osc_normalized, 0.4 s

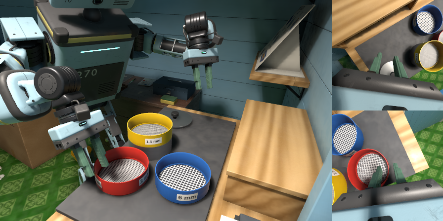R 628 -253 91, 45 10 -89, 22 -98 0, 32. L 588 167 186, 39 -14 -91, -33 -94 0, 32. Camera 1018 -389 437, -67 59 -45, 66 75 3

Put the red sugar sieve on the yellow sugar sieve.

[0.046, 0.005, -0.192, 0.000, 0.000, 0.000, 0.42, 0.000, 0.000, 0.000, 0.000, 0.000, 0.000, 0.42]
